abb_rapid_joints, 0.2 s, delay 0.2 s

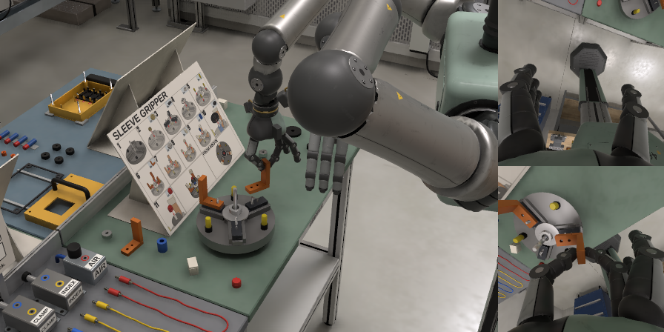R joints 107 34 -123 108 -64 7 -65, 498 -185 178, -1 0 -100, -69 -72 1, 6, tips 0 -13 144, 23 78 145, 0 11 146, -23 78 145. L joints 134 38 -87 140 -80 45 -73, 311 131 439, 0 0 -100, 0 -100 0, 126, tips 0 76 145, 23 -74 147, 0 -74 147, -23 -74 147. Torso joints 872. Base. Camera 212 1094 1119, 20 -78 -59, -97 -24 -1
T_ROB_R: MoveAbsJ [107.0,33.7,-122.9,107.8,-63.9,6.8,-64.7], vmax, fine, tool0;
T_ROB_R: g_MoveTo 5.6;
T_ROB_R: Set_thumb [0.0,-12.6,144.1];
T_ROB_R: Set_index [23.0,77.8,144.9];
T_ROB_R: Set_middle [0.0,10.7,146.0];
T_ROB_R: Set_ring [-23.0,77.9,144.5];
T_ROB_L: MoveAbsJ [133.6,38.3,-87.1,140.2,-80.4,44.6,-73.2], vmax, fine, tool0;
T_ROB_L: g_MoveTo 126.1;
T_ROB_L: Set_thumb [0.0,75.7,144.9];
T_ROB_L: Set_index [23.0,-74.1,146.5];
T_ROB_L: Set_middle [0.0,-74.1,146.5];
T_ROB_L: Set_ring [-23.0,-74.1,146.5];
Set_torso [872.1];
Set_base [0.0,0.0,0.0];

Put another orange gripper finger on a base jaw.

T_ROB_R: MoveAbsJ [106.2,33.0,-123.4,107.5,-63.1,6.2,-65.8], vmax, fine, tool0;
T_ROB_R: g_MoveTo 0.0;
T_ROB_R: Set_thumb [0.0,7.0,134.5];
T_ROB_R: Set_index [23.0,77.4,145.0];
T_ROB_R: Set_middle [0.0,-19.4,129.0];
T_ROB_R: Set_ring [-23.0,78.1,144.4];
T_ROB_L: MoveAbsJ [133.7,38.4,-87.0,140.2,-80.5,44.8,-73.3], vmax, fine, tool0;
Set_base [0.0,0.1,0.0];
